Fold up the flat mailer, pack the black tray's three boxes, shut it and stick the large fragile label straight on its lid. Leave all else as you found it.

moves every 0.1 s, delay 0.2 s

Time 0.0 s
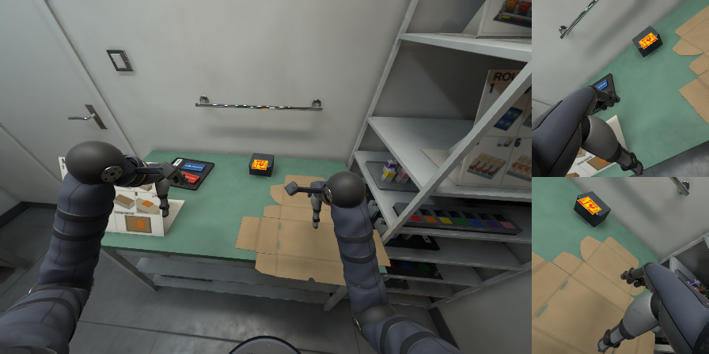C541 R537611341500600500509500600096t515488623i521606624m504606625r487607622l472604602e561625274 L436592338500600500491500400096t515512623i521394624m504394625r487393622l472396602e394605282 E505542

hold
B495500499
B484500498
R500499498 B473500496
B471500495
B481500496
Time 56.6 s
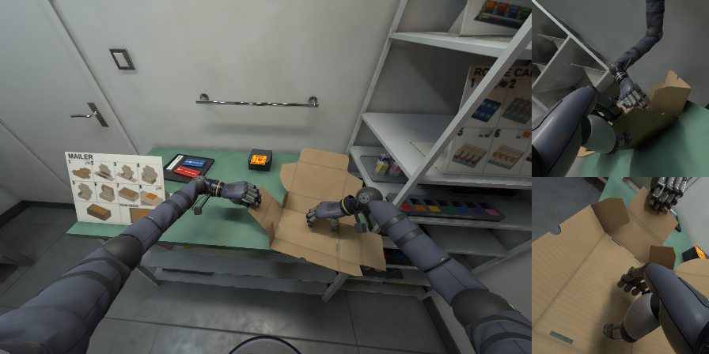C541 R554652349500600500406500534062t515508624i521586625m504586625r488586622l472588609e606606272 L489634363570571501431568525009t515467624i521442626m504444626r488442622l472439609e413604300 E505542

Lt500495500i500506499m500503499r500505500l501506500
Lt500497500
Lt501488496i500506498m500504498r500505499l501506500
Lt502477490i499511495m500507496
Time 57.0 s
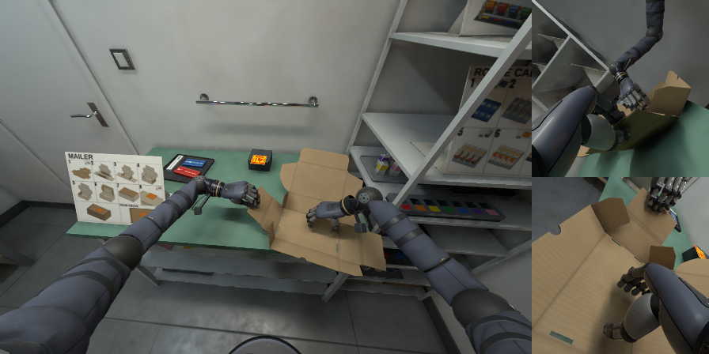C541 R554652349500600500406500534062t515508624i521586625m504586625r488586622l472588609e606606272 L489634363570571501431568525001t515464625i521448626m504448626r488448622l472446610e413604300 E505542

Lt504470485i499515493m501510495r501505498
R494499498500498500500 L493500494500498500500m501509495r501505498
R485499495500496500500 L484500486500496500500t503471486i497516492m501510495
R478499492500495500500 L477500481500495500500m500508496
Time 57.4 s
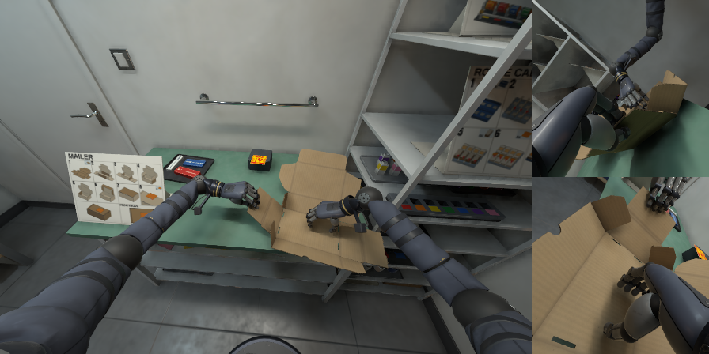C541 R553652349500600500406500534062t515508624i521586625m504586625r488586622l472588609e606606271 L489634362570571501431568525000t517462624i525449625m505450625r488450622l473450610e413604300 E505542

R477499491500494500500 L475500479500495500500
R478500492500494500500 L476500479500495500500r501504498e469499473
R478501493500495500500 L478500479500495500500e470496473
R478500493500495500500 L478500480500494500500
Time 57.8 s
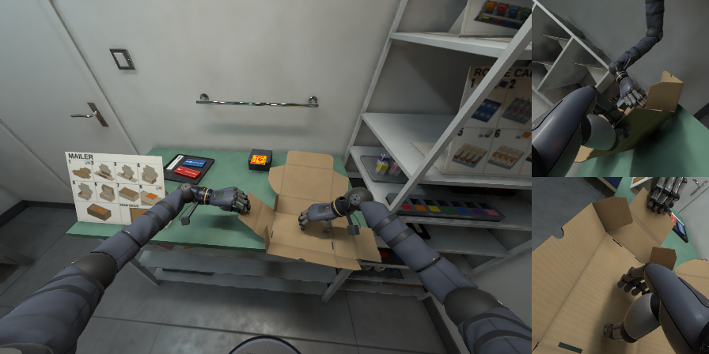C541 R544651346500600500403500525062t515508624i521586625m504586625r488586622l472588609e603608273 L479634353569572507429567519000t516461624i521448625m505450625r488452621l473451610e398605287 E505542

R478499492500494500500 L477500479500494500500
R477499492500494500500 L477500478500495500500
R477500492500494500500 L477500479499495499500
R478500492500495500500 L477500479499495500500
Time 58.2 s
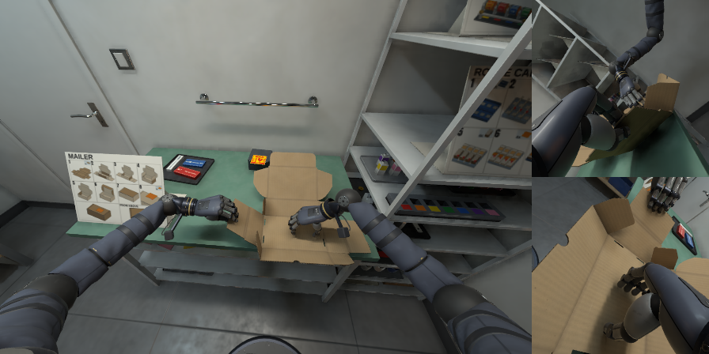C541 R535651343500600500402500518062t515508624i521586625m504586625r488586622l472588609e600609275 L470634346568572513427567513000t516461624i521448625m505450625r488452621l473451610e389604278 E505542

R479500492500495501500 L478500479500495500500
R484500494500496500500 L484500484500496500500
R492500497500498500500 Le492493492
hold
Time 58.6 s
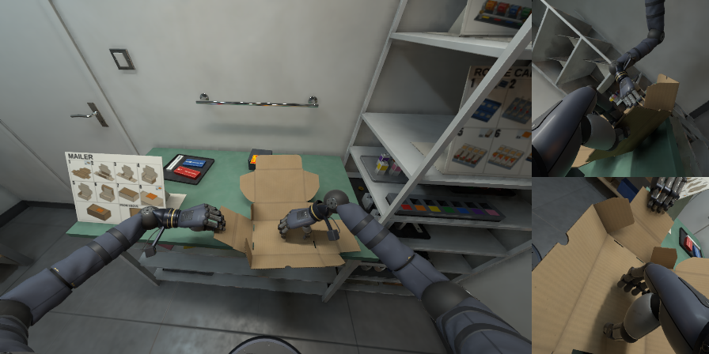C541 R526652340500600500400500510062t515508624i521586625m504586625r488586622l472588609e596610277 L460634337567572518426567507000t516461624i521448625m505450625r488453621l473451610e380600265 E505542

L501500501500500500500
hold
hold
hold
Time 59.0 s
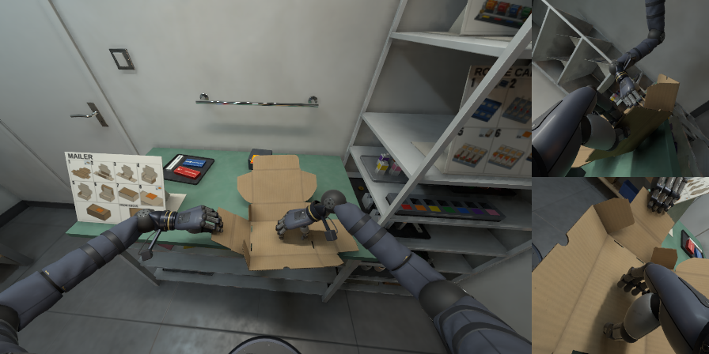C541 R525651339500600500400500509062t515508624i521586625m504586625r488586622l472588609e595611277 L459633336567572518427567506000t516461624i521448625m505450625r488453621l473451610e377598263 E505542

R504500501 L498502501502504500500t501471486i499518492r500501499
R507500501 L497504501505507501500
R507500501 L497504501506508501500
R506500500 L497503501505508501500
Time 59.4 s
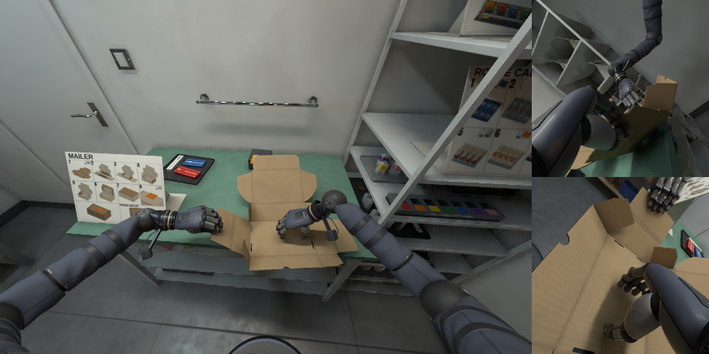C541 R526651340500600500400500509062t515508624i521586625m504586625r488586622l472588609e595611278 L459634336568571517427567511000t516461624i520448625m505450625r488453621l473451610e378598264 E505542

R504500500 L498502501503505500500
hold
hold
hold
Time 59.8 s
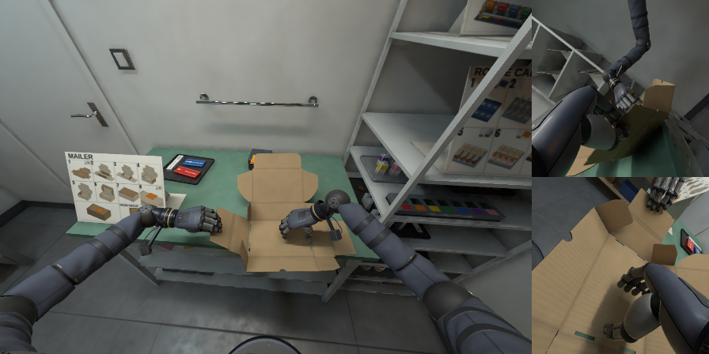C541 R528651340500600500400500509062t515508624i521586625m504586625r488586622l472588609e597610277 L458635337569570516428566521000t516461624i520448626m505450625r488453620l473451610e380600267 E505542

Lt501472486i500519491m499507497r500499501
hold
L501500500r500501499
R499500501
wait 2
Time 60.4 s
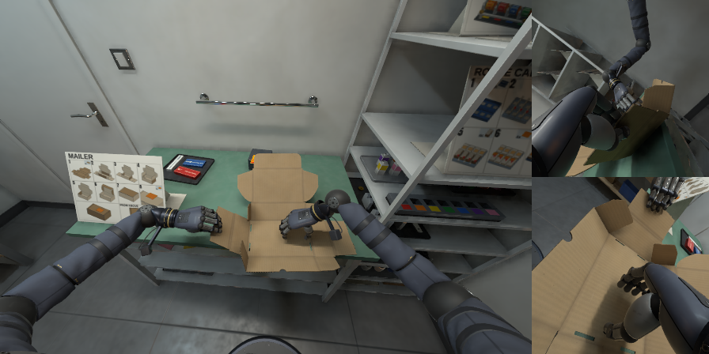C541 R528651340500600500400500509062t515508624i521586625m504586625r488586622l472588609e597610277 L458635337569570516428566521000t516461624i520447626m503450625r488452621l473451610e380600267 E505542

hold
Rt500492500i500508500m500508500r500508500l500507498 Lt500485495i500510496m501503499
Rt500484500i500516500m500516500r500513500l500513495 Lt500499500i500501500m500501500r500500501
Rt500481499i500519499m500519500r500516500l500514494 Lt500501500i500498500m500499500r500498500l500498500
Rm500514500 Lt500502500i500497500m500497500r500497500l500497500
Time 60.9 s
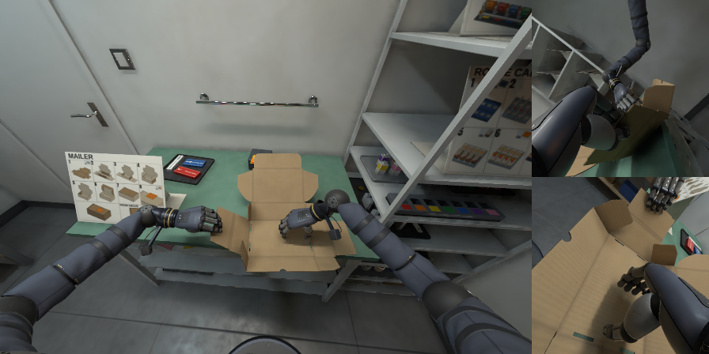C541 R528651340500600500400500509069t515505624i521590626m504589625r488590622l472592608e596610277 L458635337569570516428566521000t516461624i520447626m503450625r488453620l473451610e380600267 E505542

Rr500507500l500505497 Lt500503499i500494500m500495500r500495500l500495500
Rr500505500 Lt500507499i500489500m500489500r500490500l500488500
Lt500516500i500485500m500485500r499479501l500481500
Lt499522500i501485499m500477500r500478501l498477500
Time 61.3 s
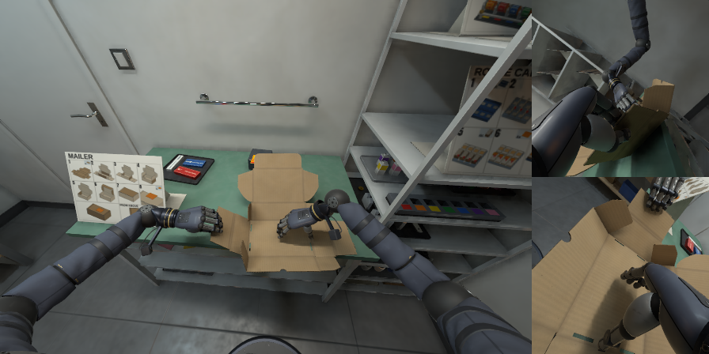C541 R528651340500600500400500509096t515488623i521606624m504606626r487604622l472603603e596610277 L458635337569571516428566521005t516464624i520443626m503447625r488449620l473447610e380600267 E505542

Rl499502499 Lt499524501i501481500m501477500r500476502l499479501
Lt499515500i501484500l500484500
Lt500507500m501490500r500488500l502492499
Ll501494499
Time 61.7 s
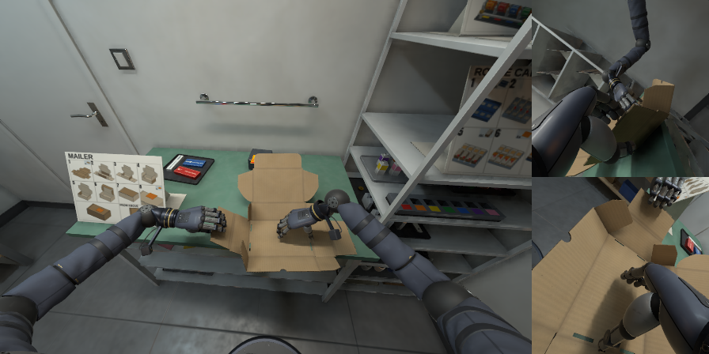C541 R528651340500600500400500509096t515488623i521606624m504606626r487607622l472603603e596610277 L458635337569571516428566521051t515488624i520422626m504421625r487423622l471420610e380600267 E505542

hold
hold
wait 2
R502499501500499500500 L494494500
R506499503 L483482500
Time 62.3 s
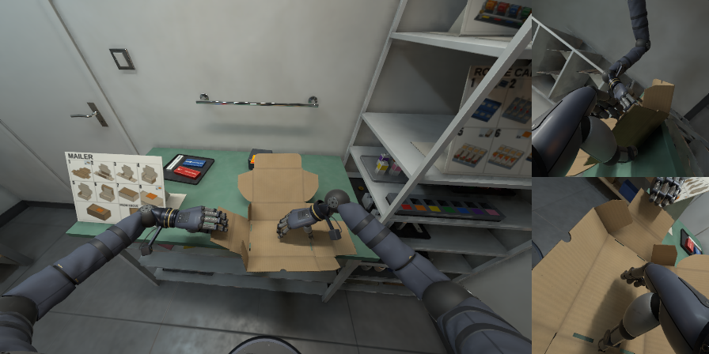C541 R528651340500600500400500509096t515488623i521606624m504606626r487607622l472604602e596610277 L458635337569571516428566521062t515492624i521415626m504415625r487414622l472412609e380600267 E505542

R508500505500498500500 L482471501499499503500
R509500505 L493466502496496507500e483472500
R509500505500499500500 L508465505491494514500
R509500506500498500500 L520466509486491522500
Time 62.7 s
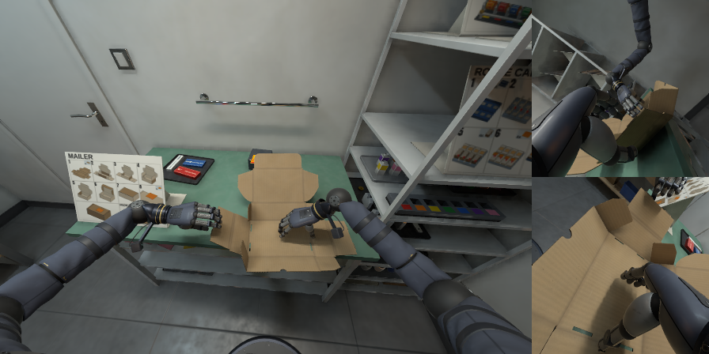C541 R530651341500600500400500507096t515488623i521606624m504606626r487607622l472604602e597609278 L453628337568572516427565521062t515492624i521415626m504415625r487414622l472412609e377595265 E505542

R509500506 L533475512487491526500
R509500506500499500500 L544491512490495527500
R509500506500498500500 L554504512492499526500
R509500506 L562511512494500524500
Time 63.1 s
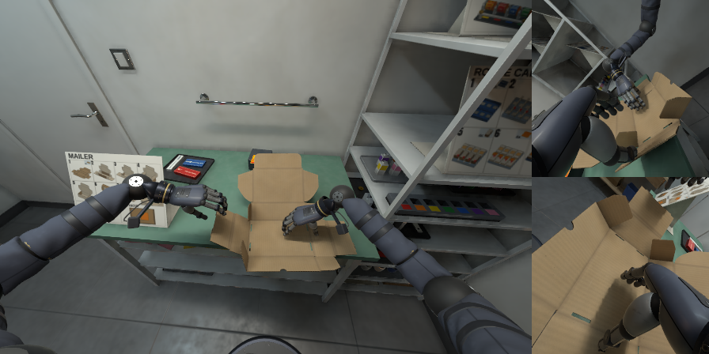C541 R533651344500600500400500505096t515488623i521606624m504606626r487607622l472604602e597608279 L460616340542590509409542503062t515492624i521415626m504415625r487414622l472412609e374584275 E505542

R509500506500498500500 L561518510497500519500
R509500505 L555527507499500512500
R508499505500499500500 L548536504500500507500e542512524
R508500505500498500500 L543542503500500504500
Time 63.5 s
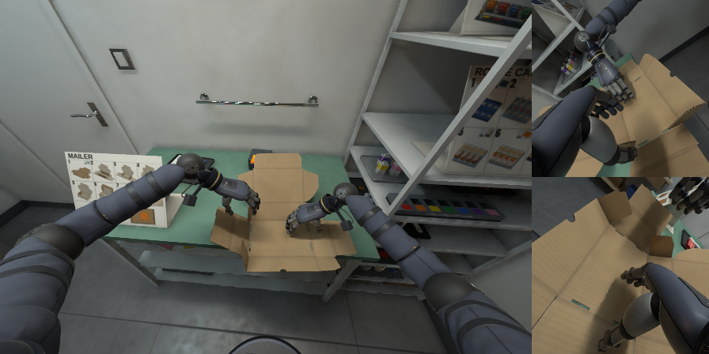C541 R537651346500600500400500502096t515488623i521606624m504606626r487607622l472604602e597607280 L483621344508600500400508500062t515492624i521415626m504415625r487414622l472412609e394586299 E505542

R519500503500504500500 L535549506501500502500
R539499498500514500500 L525556509
R546494494500522500500 L514550508500500500500
R535487494500527500500 L506534503
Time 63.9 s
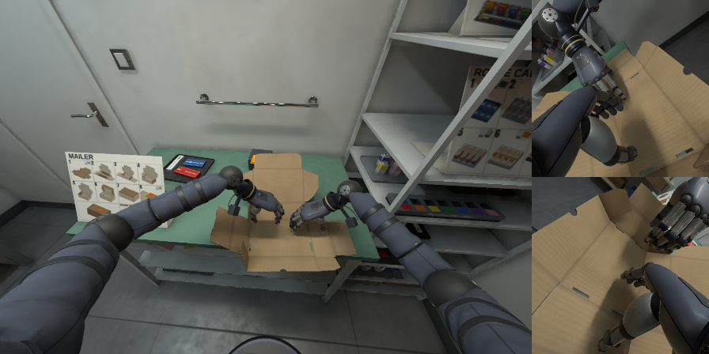C541 R545651348500600499400500506096t515488623i521606624m504606626r487607622l472604602e603606276 L503641348500600500400500500062t515492624i521415626m504415625r487414622l472412609e415595307 E505542

R523484496500529500500 L500523500
R518485498500529499500e522493476 L497519500
R520491503500529499500 L498515500
R523498512500530500500 Li500499500
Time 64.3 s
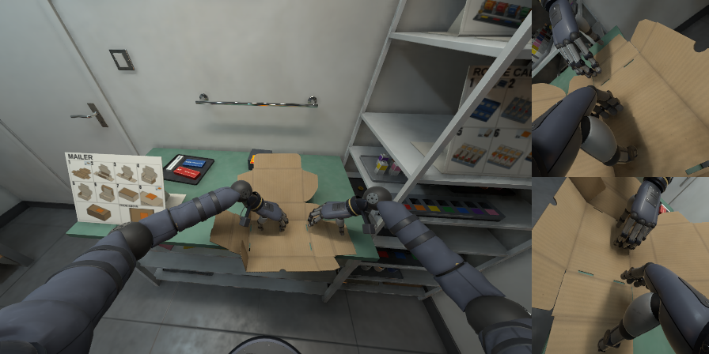C541 R558647346500600500408500540096t515488623i521606624m504606626r487607622l472604602e611605267 L505654350499600499400499500062t515492624i521415626m504415625r487414622l472412609e418599306 E505542

R524503522500531501500 L498513500
R523505530500532500500 Li500498500m499498501
R521505531499531500500
R517505530500528500500 Lt500499501i500497500
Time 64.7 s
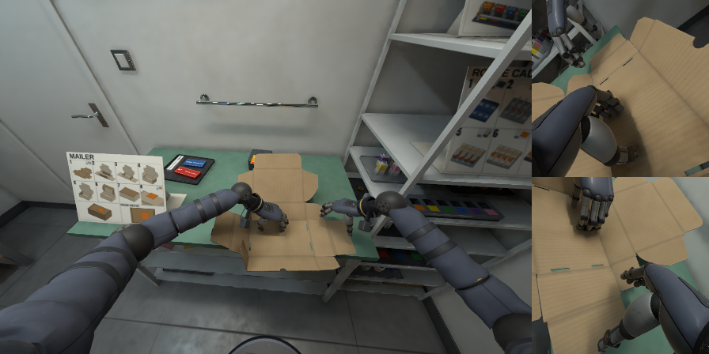C541 R567645351500600500435500576096t515488623i521606624m504606626r487607622l472604602e615603262 L506655350501600500400501500061t515493624i521416625m504416625r487414622l472412609e419600307 E505542

R506510525498523499500 Li500497500m499497501
R490519518494516497500 Lt500499501
R474521511494510497500 Li500496500
R464514503497506499500 Lm499496501
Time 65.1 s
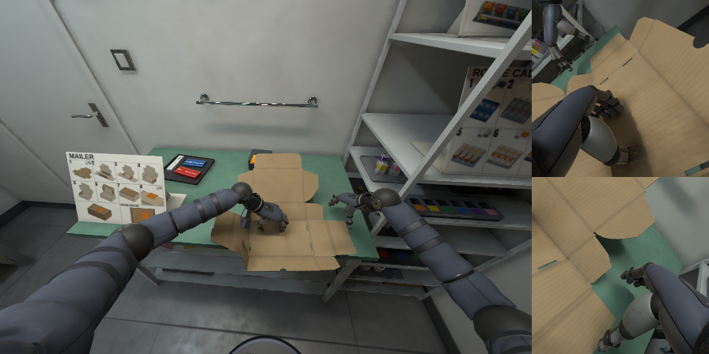C541 R574647363499600499472501596096t515488623i521606624m504606626r487607622l472604602e610606267 L506655350500600500400500500061t515492624i521416625m504416625r487414622l472412609e419600307 E505542

R470506500499504500500 Lt500499500
R485503500 Lm499496501
Lm499496501
hold
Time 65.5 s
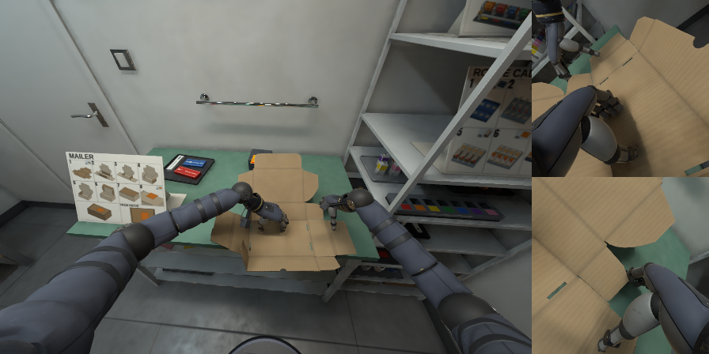C541 R562653364501600493484507598096t515488623i520607624m504606626r487607622l472604602e601611272 L506655350500600500400500500062t515492625i521414625m504415625r487414622l472412609e419600307 E505542

Lm499495501
R497498495501498500500
R495490486504498500500i502498501 Li501498500
R493486478505499501500i503498501 Lt499499500
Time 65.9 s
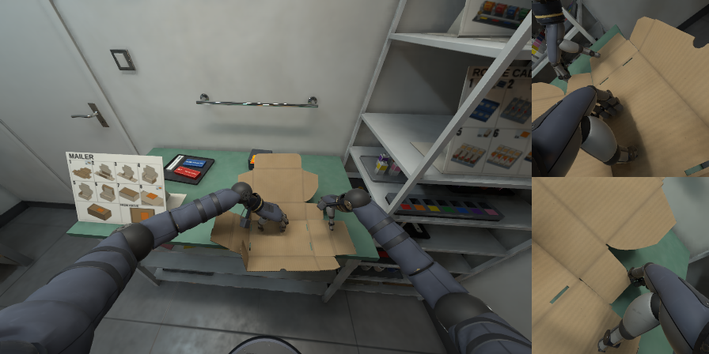C541 R562652364501600494484506599096t515488623i520607624m504606626r487607622l472604602e600611272 L506655350500600500400500500062t515492624i521414625m504415625r487414622l472412609e419600307 E505542

R493487475i503497501 Lm498495501
R494490474501498500500i503497501
R495493474 Lm499495501
R493494475
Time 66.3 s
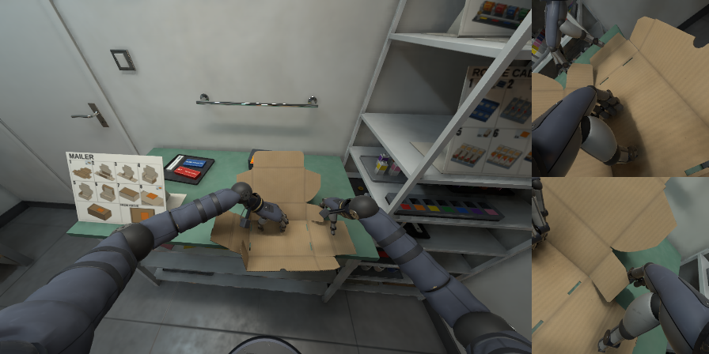C541 R559646355500600500484500599096t515488623i521605624m504606626r487607622l472604602e605612265 L506655350500600500400500500063t515492624i521414625m504415625r487414622l472412609e419600307 E505542

R487495477 Li500499501m499495502
R481496482499500500500
R476497489
R474499497i500500499 Lt499499500
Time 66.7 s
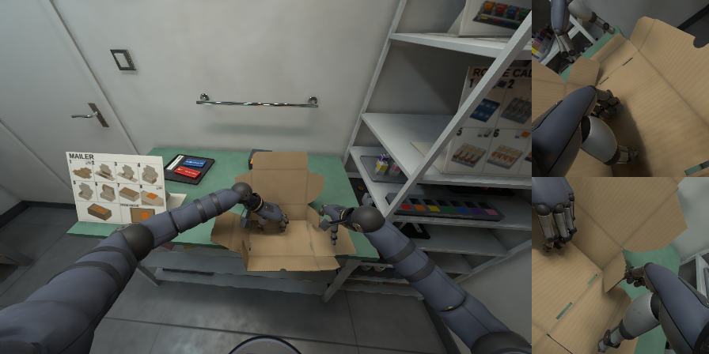C541 R555643344500600501483499598096t515488623i522605624m504606626r487607622l472604602e608613259 L506655350500600500400500500063t515492624i521414626m504414625r487414622l472412609e419600307 E505542

R473501503 Li500499500m500495501
R474503510
R476507515i500497502
R479510519i500495503 Li500500499
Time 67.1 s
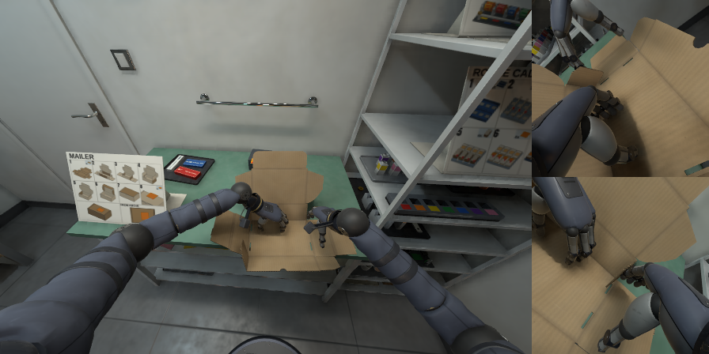C541 R543643343500600500483500599096t515488623i522604624m504606626r487607622l472604602e600617263 L506655350501600500400501500063t515492624i521414626m504414625r487414622l472412609e419600306 E505542

R482514520i499493503
R487512517i499496501 Li499500499
R494507509i500499500 Lt498499501
Ri500503499
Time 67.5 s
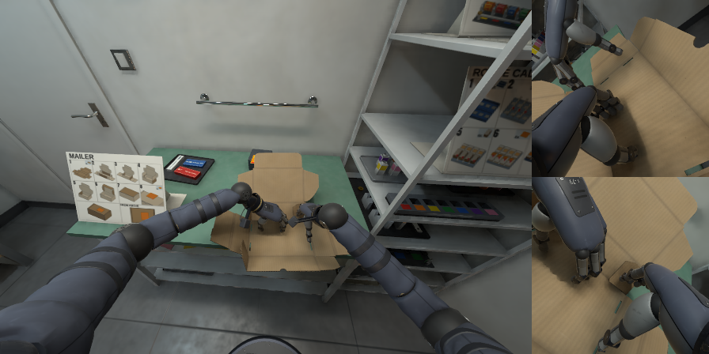C541 R535647350500600500483500598096t515488623i521598627m504606626r487607622l472604602e592619269 L506655350501600501400501500063t515492624i521414625m504414625r487414622l472412609e419600306 E505542

Ri500508498 Lt498498501i500501501
Ri500510497
Ri501509497
Ri501507498 Lt499498500i500502500m500499501
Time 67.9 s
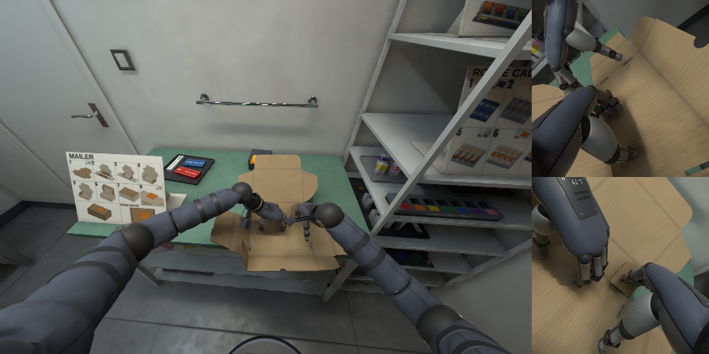C541 R534647351500600500483500598096t515488623i520599626m504606626r487607622l472604602e591619269 L506655350500600501400500500063t515492625i521414625m504415625r487414622l472412609e419600307 E505542

R501503504i501506498 Lt500493500i500505500m500502500
Ri501506498 Lt500487499i500508500m500504500
Lt500485499i500508500
Ri500502499 Lt500487499
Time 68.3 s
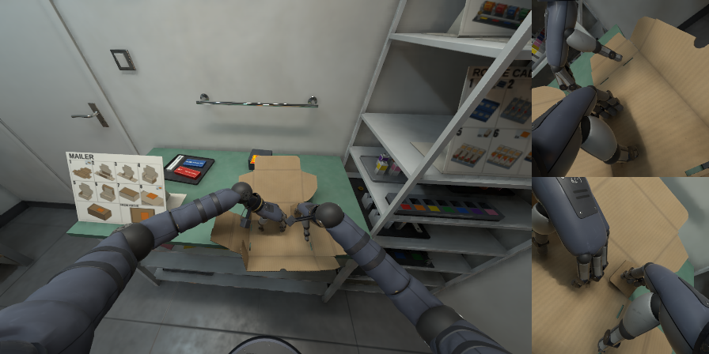C541 R535648351500600500483500598096t515488623i521607624m504606626r487607622l472604602e591619269 L506655350500600500400500500062t515492625i521415626m504415625r487414622l472412609e419600307 E505542

Lt500489499i500506500m500502500
Lt500493500i500504500m500501500
Ri500501500 Lt500496500i500502500m500499500
Lt500498500i500501500
R508493490 Lt500499500
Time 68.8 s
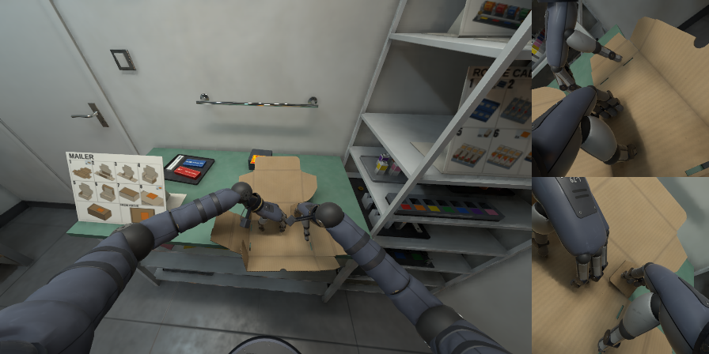C541 R535648351500600500483500598096t515488623i521606624m504606626r487607622l472604602e591619269 L506655350500600500400500500058t515489624i521416626m504416625r487414622l472412609e419600307 E505542

R520480472
R524475457506502501500i500499500 Lt499500500i500501500
R519478451515504502500i500498501 Lt500501500i501500500
R509487448521507502500
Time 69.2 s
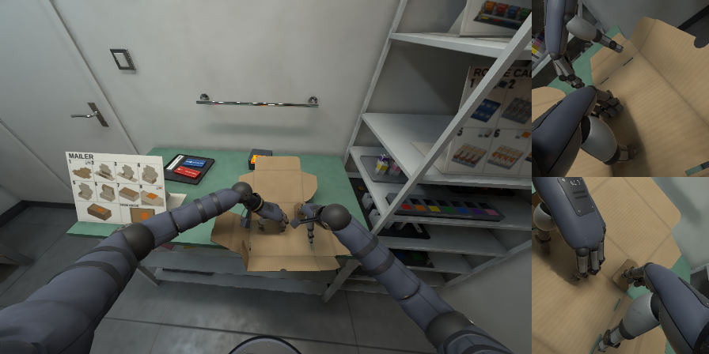C541 R540642343500600502483498599096t515488623i521608623m504606626r487607622l472604602e600618260 L506655350500600500400500500059t516490624i521415625m504416625r487414622l472412609e419600306 E505542

R501497446522509502500e513503425 Li500499500
R495506446520509501500
R492512449518508501500
R491516451516509500500
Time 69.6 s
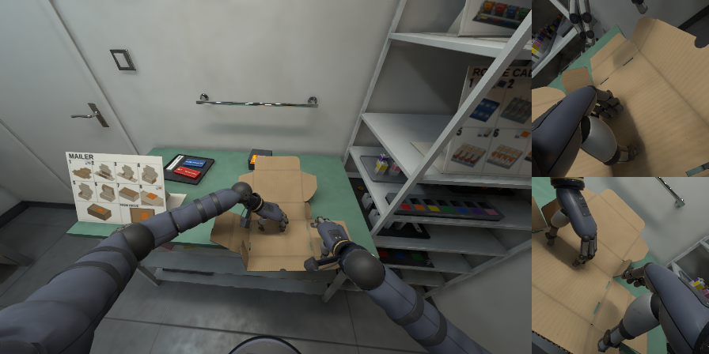C541 R543637321499595532494468595096t515488623i521606624m504607626r487607622l472605602e606619229 L506655350500600500400500500059t516490624i521416625m504416625r487414622l472412609e419600306 E505542

R492521454516508500500e483491432
R493528457517505499500e489484445
R494536461517502499500e495486465
R494547466517501499500e495495484
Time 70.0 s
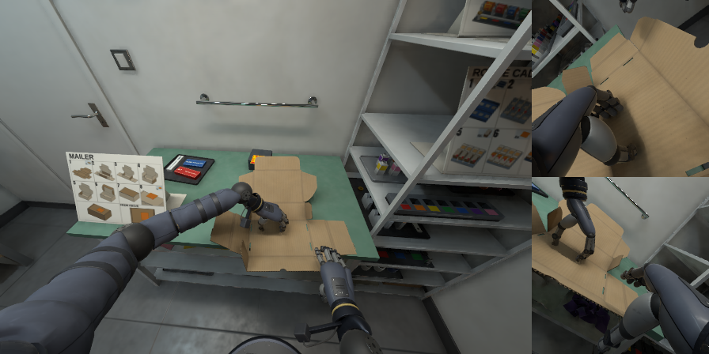C541 R540644301503584555505445584096t515488623i521606624m504607626r487607622l472605602e600616201 L506655350500600500400500500059t515490624i521415625m504416625r487414622l472412609e419600307 E505542

R495551479517499499500
R495545499515499499500 Lt500501500
R496532511510499499500
R498516510
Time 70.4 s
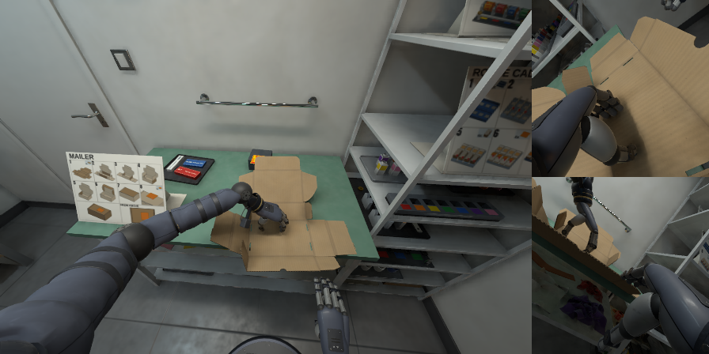C541 R539660290505569572505427569096t515488623i521606624m504607626r487607622l472605602e598615198 L506655350500600500400500500059t515490624i521415625m504416625r487414622l472412609e419600307 E505542

R500505504500500500500 Lm500498501
hold
hold
hold
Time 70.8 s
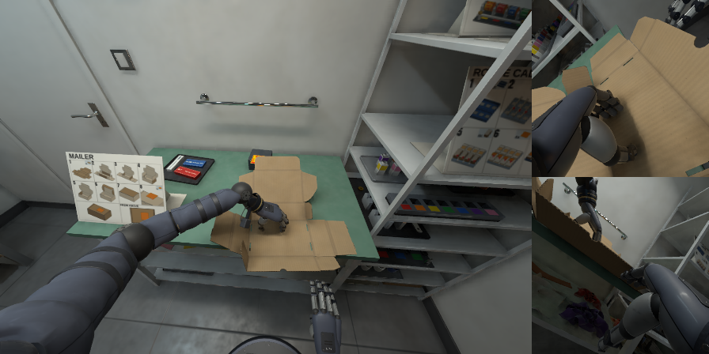C541 R538668293505561579504421561096t515488623i521606624m504607626r487607622l472605602e594620202 L506655350501600500400501500059t516490624i521416625m504416625r487414622l472412609e419600306 E505542

hold
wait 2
R499498514
R498494525
R498485525498500500500
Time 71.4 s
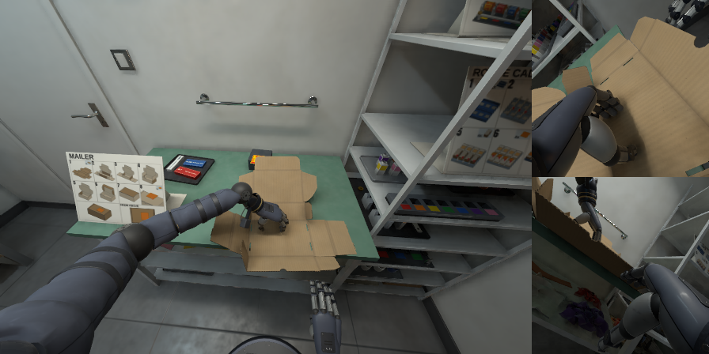C541 R537668293505562578504421562096t515488623i521606624m504607626r487607622l472605602e594620202 L506655350501600500400501500059t515490624i521416625m504416625r487414622l472412609e419600306 E505542

R497477518496500500500
R498473517492500501500
R498474520488500501500
R499476523484500501500m500501499
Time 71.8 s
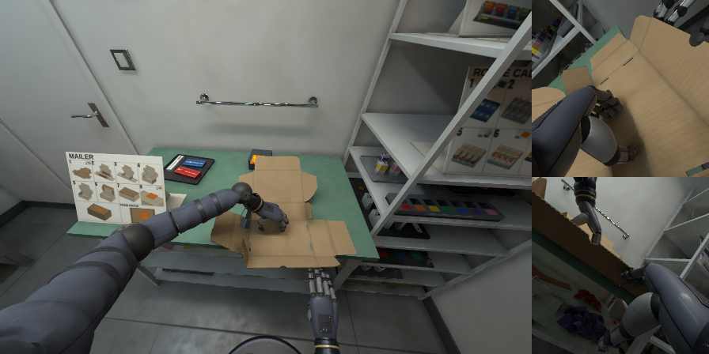C541 R537662302506564577504423564096t515488623i521606624m504606626r487607622l472605602e593621204 L506655350501600500400501500059t516490624i521416625m504416625r487414622l472412609e419600306 E505542

R499480523483500501500
R499489516489500501500
R503497507495498500500i500504499
R522501498491492500500i500505498e539481509
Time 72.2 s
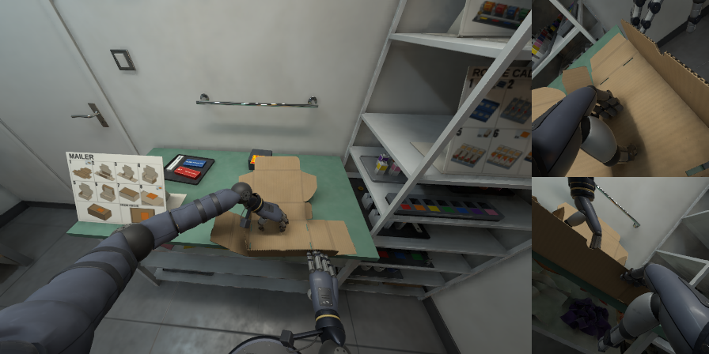C541 R536651310504580559506440580096t515488623i521602625m504606625r487607622l472605602e591624206 L506655350501600501400501500059t515490624i521415625m504416625r487414622l472412609e419600306 E505542

R542502491484486500500e572456517
R552503486482484499500i500504498e582435520
R550504485483486498500i500502499e571427520
R531503490489492499500e541450514
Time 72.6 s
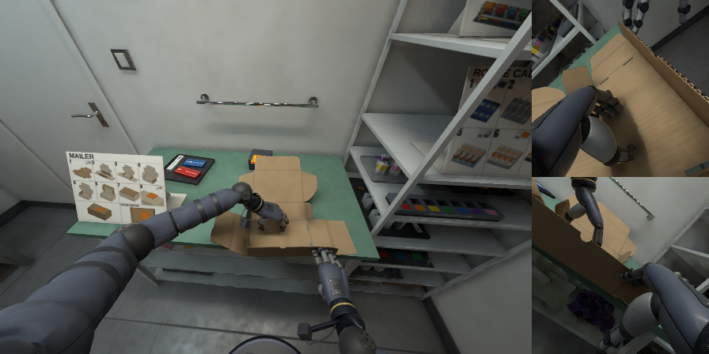C541 R547651307497589546493454589096t515488623i521604625m504606625r487607622l472605602e615607212 L506655350501600501400501500059t515490624i521415625m504416625r487414622l472412609e419600306 E505542

R511502497i500502499
hold
hold
Rm499501501
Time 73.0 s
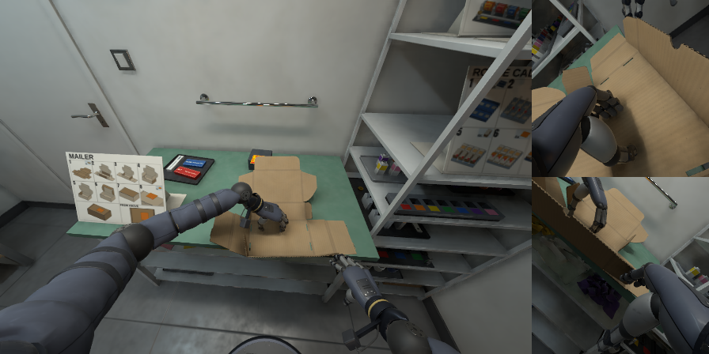C541 R558652303494594534484465592096t515488623i521602625m504606625r487607622l472605602e626594215 L506655350501600500400501500059t516490624i521415625m504416625r487414622l472412609e419600306 E505542

R501500504499500500500
R504496513498500499500
R506493523496500499500m500501500
R504492529493500499500
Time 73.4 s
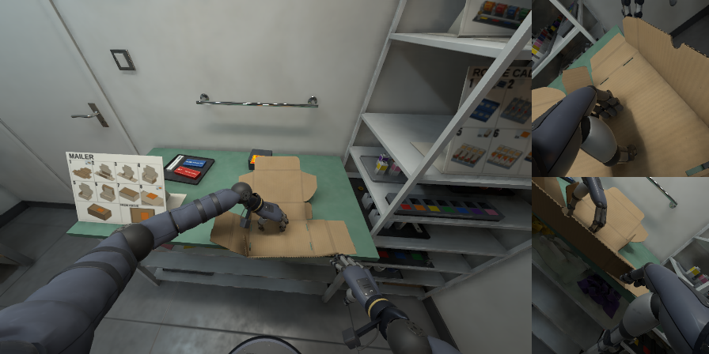C541 R558652304494594533484466593096t515488623i521601626m504606626r487607622l472605602e626595216 L506655351501600501400501500059t515490624i521415625m504416625r487414622l472412609e419600306 E505542

R499491530490500498500m500502499
R491491527489500498500
R484491523488500498500m501502499
R478489518485500498500i501506498m501500500
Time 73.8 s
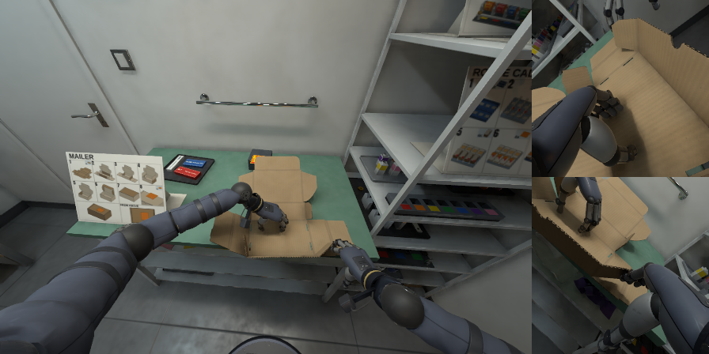C541 R559648315497597523483477596096t515488623i521601626m503607626r487607622l472605602e627596227 L506655350501600501400501500059t516490624i521415625m504416625r487414622l472412609e419600306 E505542

R475488513484499498500i501507498m500499500
R473492507489499498500i501508497
R472498501i501507498m500499500e479517523
R474502494499500500500
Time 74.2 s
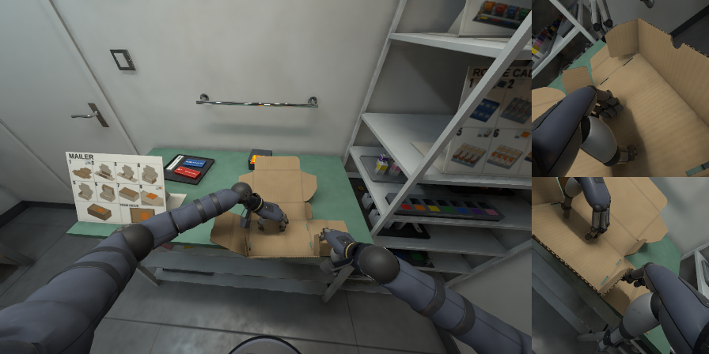C541 R548643320500600501482499598096t515488623i521605624m504607625r487607622l472605602e617607248 L506655350501600500400501500059t516490624i521416625m504416625r487414622l472412609e419600306 E505542

R476505488
R479508484
R484510484i501500500
R491507490
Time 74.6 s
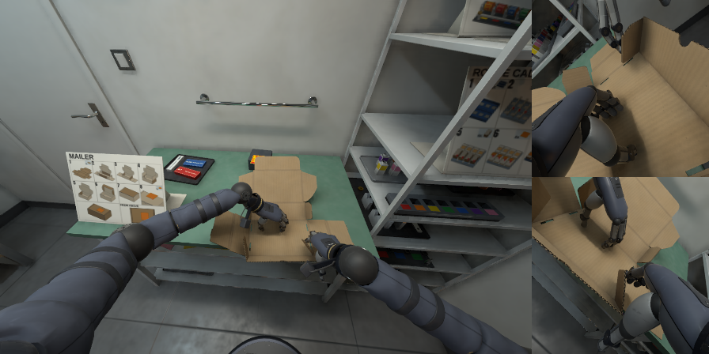C541 R537645315500600500482500598096t515488623i521608623m504607625r487607622l472605602e610614251 L506655350501600500400501500059t516490624i521415625m504416625r487414622l472412609e419600306 E505542

hold
Ri501500500
Ri500501500
hold
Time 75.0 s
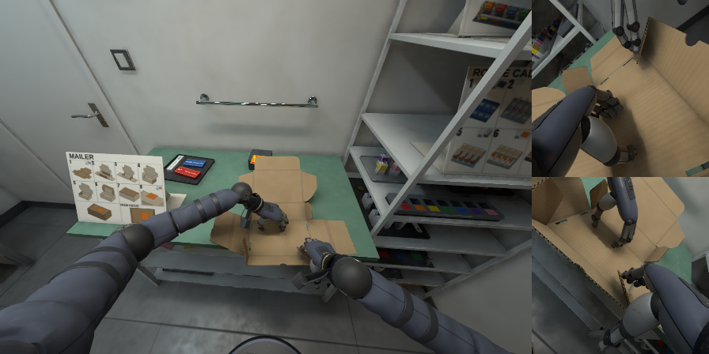C541 R535646312500600500482500598096t515488623i521606624m504607625r487607622l472605602e609615249 L506655350501600500400501500059t516490624i521415625m504416625r487414622l472412609e419600306 E505542

Ri500501500
hold
R503500504t500503501i500498501m500496500r500496500l500497502
R517493518503498500500t500511501m500488500r500488500l501491505
